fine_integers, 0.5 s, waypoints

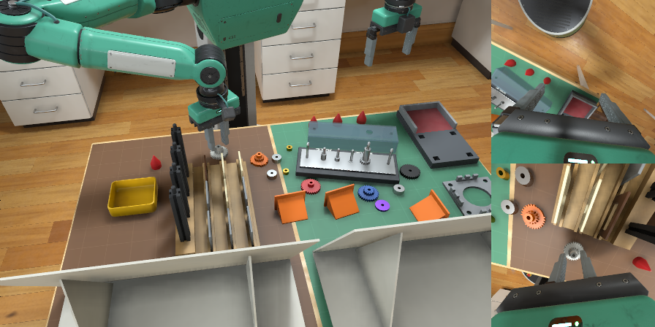R 430 -254 37, 0 0 -100, 17 -99 0, 28. L 451 217 153, 0 0 -100, 0 100 0, 110. Camera 1158 -494 673, -67 29 -68, 43 90 -5
42980,-25386,3706,31299,2652,-16,2768,45087,21718,15329,16,-31387,0,11000

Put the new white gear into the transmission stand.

43150,-25406,2798,31304,2652,-15,0,45080,21709,15330,15,-31395,1,11000
